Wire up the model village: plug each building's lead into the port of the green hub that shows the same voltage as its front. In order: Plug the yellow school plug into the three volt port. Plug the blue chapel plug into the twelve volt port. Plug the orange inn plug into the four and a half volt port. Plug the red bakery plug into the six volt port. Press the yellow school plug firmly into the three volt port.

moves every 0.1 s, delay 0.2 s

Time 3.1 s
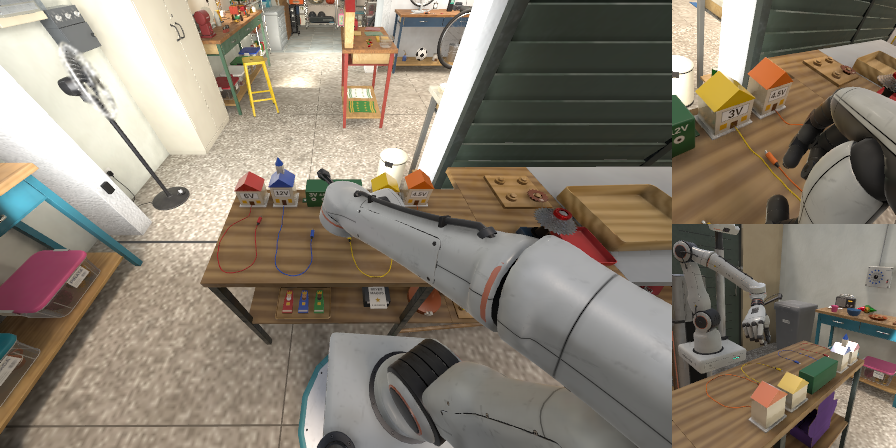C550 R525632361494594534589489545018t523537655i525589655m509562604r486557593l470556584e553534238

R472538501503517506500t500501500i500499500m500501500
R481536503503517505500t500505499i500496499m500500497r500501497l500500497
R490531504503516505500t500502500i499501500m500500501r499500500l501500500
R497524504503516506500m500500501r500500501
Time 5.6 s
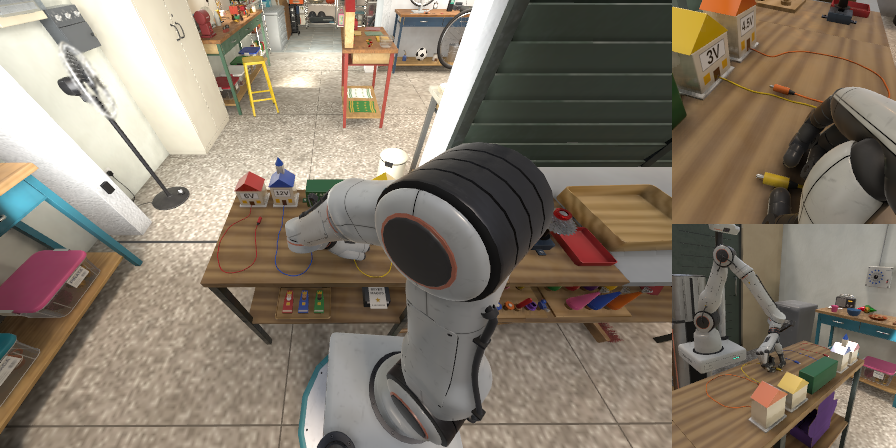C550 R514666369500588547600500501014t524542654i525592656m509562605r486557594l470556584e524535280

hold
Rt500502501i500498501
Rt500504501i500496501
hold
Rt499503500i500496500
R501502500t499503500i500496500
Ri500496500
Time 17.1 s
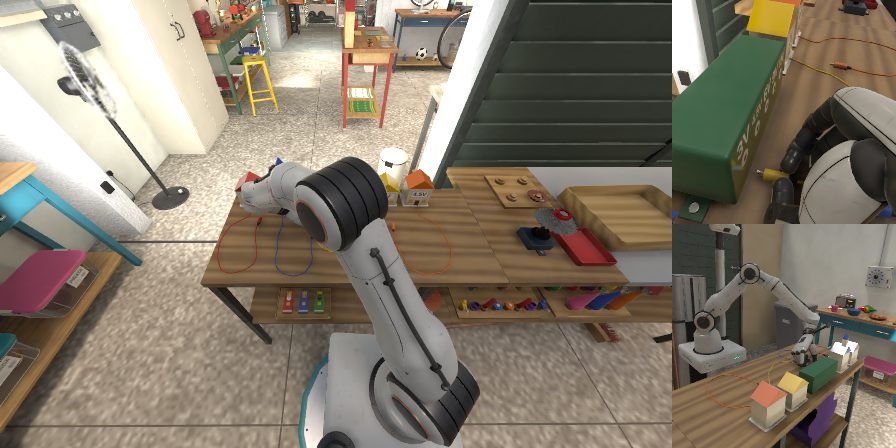C551 R482666399504588547600500491000t525553653i526581655m509563590r486560580l469559573e502554302

Ri501496498m500500499l500500499
Rt500505498i501495498
Rt501506498
Rt501507497i501494498r499501499
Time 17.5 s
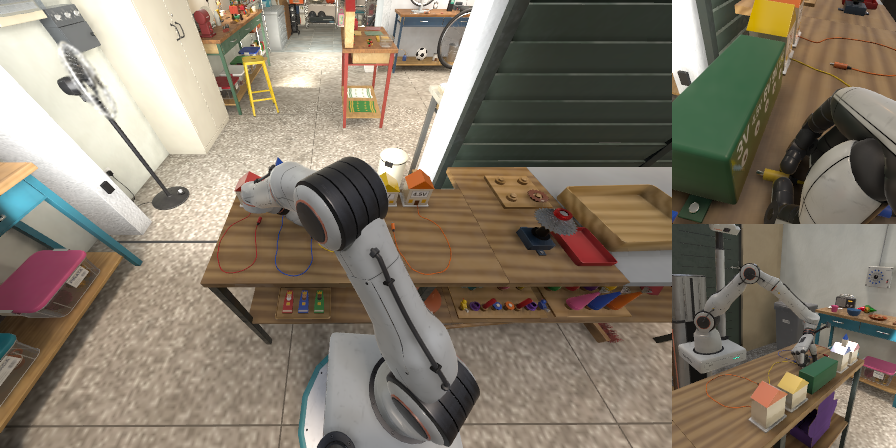C551 R482666399504588547600500491000t525553653i526581655m509564589r486561580l469559573e502554302

R501498499
R501496497
R501490495t500506498i501495498m500501500
R501483493t500503499i500497499
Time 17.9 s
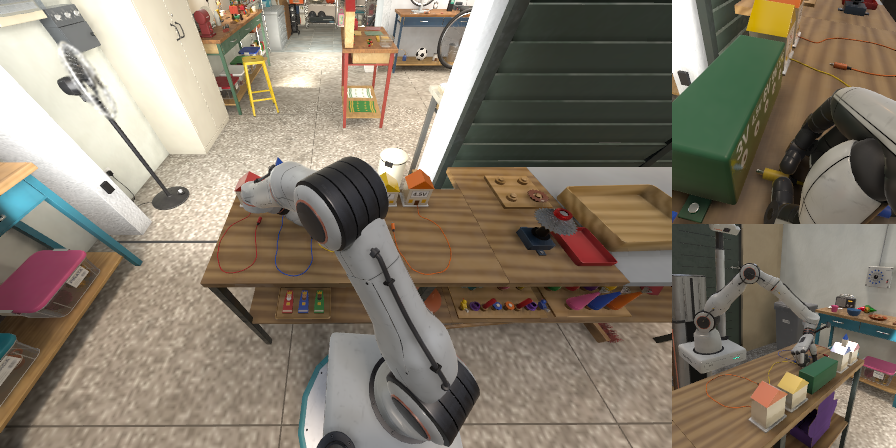C551 R482665399504588547600500491000t525553654i526580655m509563589r485561579l468559572e502554302

R501477491i500498499m500500501l501500501
R500474489500499500500r500500501
R498480489m500499502
R497490490t500504498i501497499m500500501
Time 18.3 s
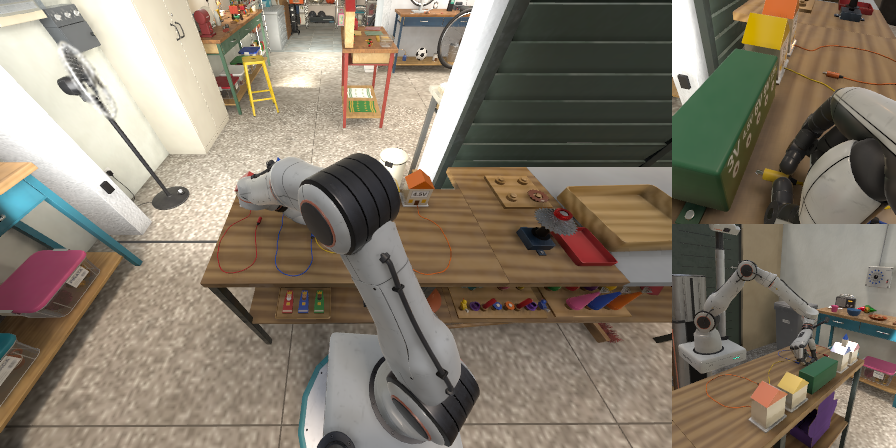C551 R482658396504588547600500492000t525553654i526581656m509564589r485561579l468559572e504550299

R498498497t500505498i501496498m500500499r500500499
R500502503t500503499i500498499
R501503503i500497499m501500500r500499500
Rm500500501
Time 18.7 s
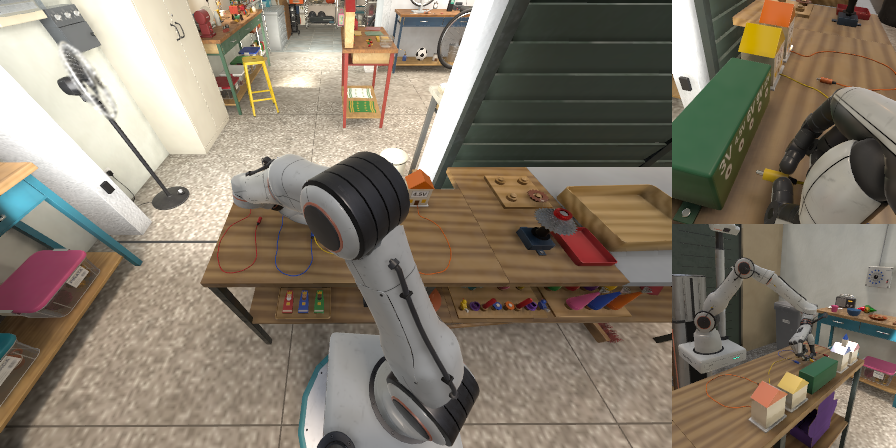C551 R480654394504588547600500493000t525554654i526581656m509564590r485561580l469559573e506548296

Rm500500502r500500501l501499501
hold
R501499500
R500499503498500500500
R499498507496500500500
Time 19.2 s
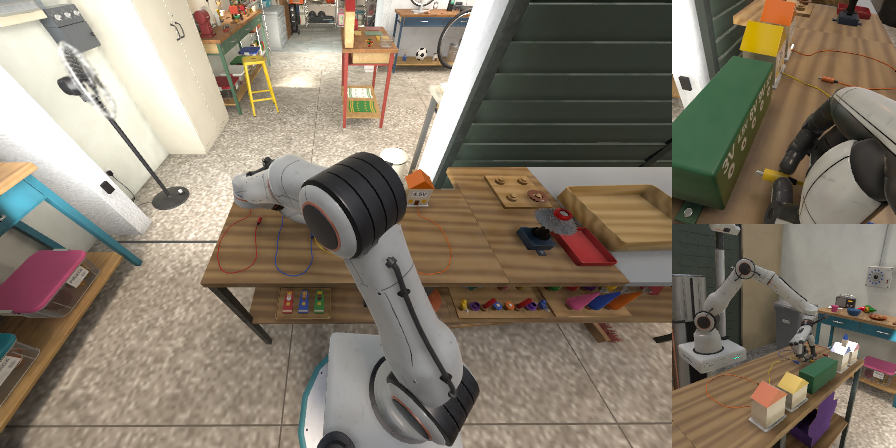C551 R480655394504588547600500492000t525553654i526581656m509563591r486561581l469558573e505548296

R498498511496500500500
R499499513496500500500
R499499510496500500500t500504498
R499498506496500501500
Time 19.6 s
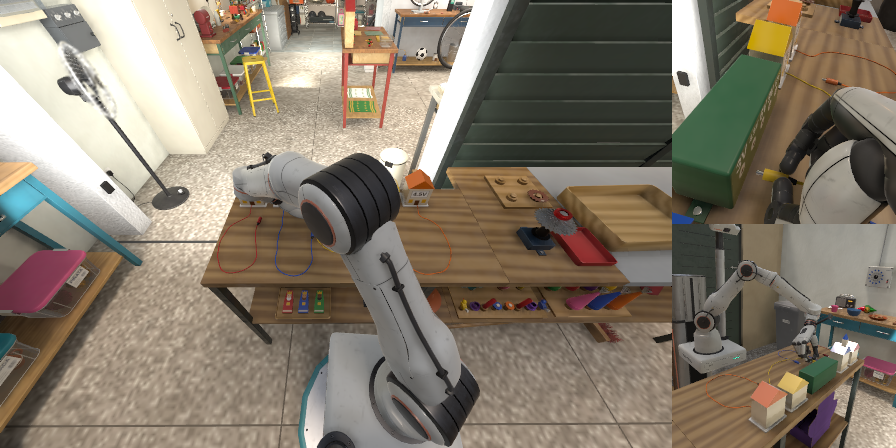C551 R480655398504591542600499493000t525553654i526581656m509563591r486561581l469558574e504550299

Rr500500499
hold
hold
hold
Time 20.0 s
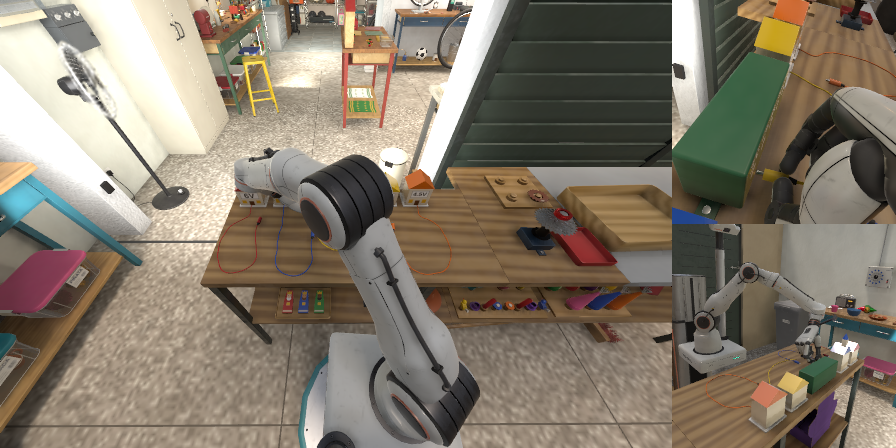C551 R479655400504593537600499492000t525553654i526581656m509563591r486561581l469558574e504553302

R501499501t501505498i501495498r500500501
R502499502t501508497i501493497r499500500
R502499502m500500499r500500499l500501499
R501499502t501508496r500501498
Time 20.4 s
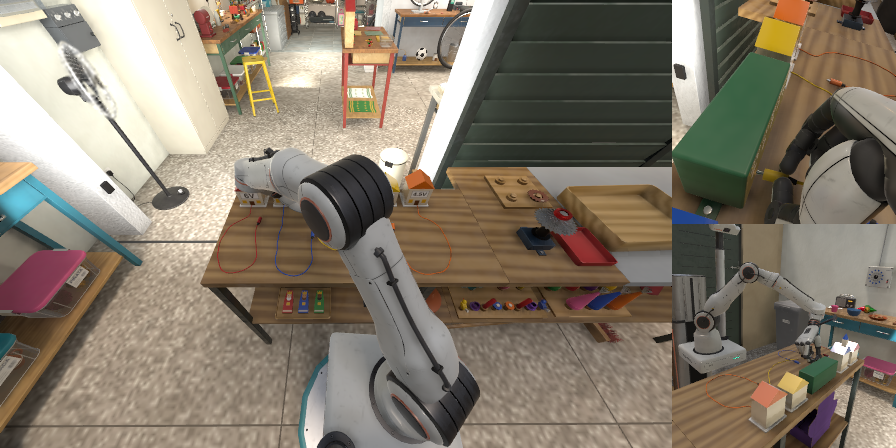C551 R479655401503593538600499492000t525554654i526581656m509563591r486560581l469558574e504553302

R501499503i501492497m500500498
R501499504
R501499504t502510495i502491495
R501499505t502511494i502489494
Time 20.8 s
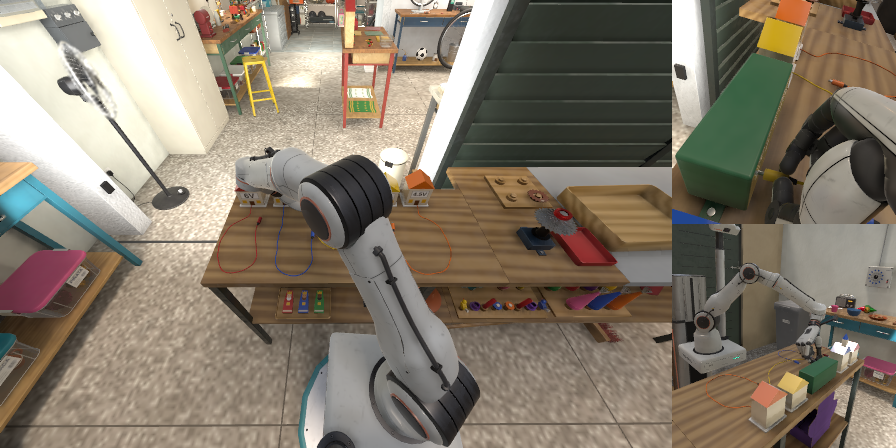C551 R479655402503593537600499492000t524554654i526581656m509563590r486561580l469559573e504554303

Rt503513493i503487493
Rt504515492i503486492
R501499503500500500500t504516491i503484491
Rt504517491
